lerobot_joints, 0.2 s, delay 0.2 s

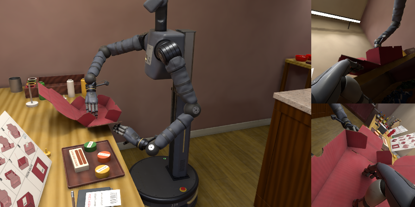R joints 71 33 -104 94 93 -34 -35, 460 -26 801, 0 1 -100, 5 100 1, 72, tips 15 5 125, 21 91 125, 4 95 126, -13 96 122, -28 97 106. L joints -25 15 8 80 138 -72 -122, 340 202 752, 57 -71 -42, -37 24 -90, 96, tips 15 10 124, 21 -100 126, 4 -104 125, -13 -105 122, -28 -103 103. Torso joints 714. Base. Camera 554 1522 1480, -28 -88 -37, -96 29 2
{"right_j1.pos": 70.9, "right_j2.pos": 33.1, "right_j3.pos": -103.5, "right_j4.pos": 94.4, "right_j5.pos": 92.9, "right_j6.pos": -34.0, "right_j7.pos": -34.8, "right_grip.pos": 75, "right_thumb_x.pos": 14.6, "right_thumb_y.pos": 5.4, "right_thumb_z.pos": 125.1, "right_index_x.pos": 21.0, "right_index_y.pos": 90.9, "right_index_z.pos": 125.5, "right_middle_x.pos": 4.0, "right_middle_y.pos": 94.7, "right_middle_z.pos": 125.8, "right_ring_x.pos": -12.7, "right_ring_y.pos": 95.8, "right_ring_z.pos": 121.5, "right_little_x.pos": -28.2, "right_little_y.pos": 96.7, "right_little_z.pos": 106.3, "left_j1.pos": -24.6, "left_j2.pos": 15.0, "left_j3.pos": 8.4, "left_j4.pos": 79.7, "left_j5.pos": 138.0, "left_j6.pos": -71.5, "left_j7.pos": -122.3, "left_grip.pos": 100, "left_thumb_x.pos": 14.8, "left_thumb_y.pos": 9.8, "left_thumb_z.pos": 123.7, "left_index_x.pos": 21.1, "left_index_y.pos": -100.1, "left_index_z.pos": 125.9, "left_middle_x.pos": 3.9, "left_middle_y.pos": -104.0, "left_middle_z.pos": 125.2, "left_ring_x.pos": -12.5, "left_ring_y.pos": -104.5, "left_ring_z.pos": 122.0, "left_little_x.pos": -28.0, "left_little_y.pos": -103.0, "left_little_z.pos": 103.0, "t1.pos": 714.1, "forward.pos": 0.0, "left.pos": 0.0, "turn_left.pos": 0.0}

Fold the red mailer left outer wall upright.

{"right_j1.pos": 72.5, "right_j2.pos": 41.5, "right_j3.pos": -93.3, "right_j4.pos": 98.2, "right_j5.pos": 107.9, "right_j6.pos": -42.6, "right_j7.pos": -49.0, "right_grip.pos": 44, "right_thumb_x.pos": 14.8, "right_thumb_y.pos": 18.9, "right_thumb_z.pos": 124.5, "right_index_x.pos": 20.9, "right_index_y.pos": 71.7, "right_index_z.pos": 125.6, "right_middle_x.pos": 3.8, "right_middle_y.pos": 75.6, "right_middle_z.pos": 125.5, "right_ring_x.pos": -12.6, "right_ring_y.pos": 76.5, "right_ring_z.pos": 121.6, "right_little_x.pos": -27.3, "right_little_y.pos": 79.1, "right_little_z.pos": 109.5, "left_j1.pos": -24.6, "left_j2.pos": 15.2, "left_j3.pos": 8.2, "left_j4.pos": 80.3, "left_j5.pos": 137.3, "left_j6.pos": -70.4, "left_j7.pos": -121.9, "left_grip.pos": 100, "left_thumb_x.pos": 14.8, "left_thumb_y.pos": 9.4, "left_thumb_z.pos": 123.4, "left_index_x.pos": 21.1, "left_index_y.pos": -102.5, "left_index_z.pos": 125.2, "left_middle_x.pos": 3.9, "left_middle_y.pos": -104.2, "left_middle_z.pos": 125.2, "left_ring_x.pos": -12.5, "left_ring_y.pos": -104.7, "left_ring_z.pos": 122.0, "left_little_x.pos": -28.0, "left_little_y.pos": -103.2, "left_little_z.pos": 103.0, "t1.pos": 714.7, "forward.pos": 0.1, "left.pos": 0.0, "turn_left.pos": 0.0}
